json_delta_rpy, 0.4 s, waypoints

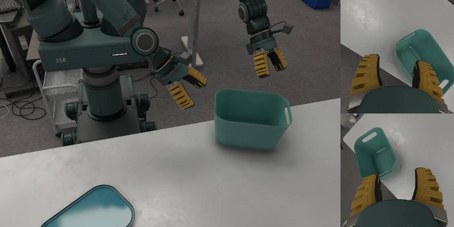R 555 281 952, 36 63 -68, 78 -61 -16, 61. L 475 551 942, 62 22 -75, 45 -88 11, 61. Camera 1169 89 1459, -73 15 -67, 19 98 0

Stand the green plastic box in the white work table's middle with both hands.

{"right": {"position": {"x": 21.4, "y": 54.5, "z": -38.2}, "rotation": {"roll": -3.8, "pitch": 0.2, "yaw": -11.2}, "grip": 0.69}, "left": {"position": {"x": 30.5, "y": 8.7, "z": -25.6}, "rotation": {"roll": -2.1, "pitch": 3.6, "yaw": 8.5}, "grip": 0.69}}
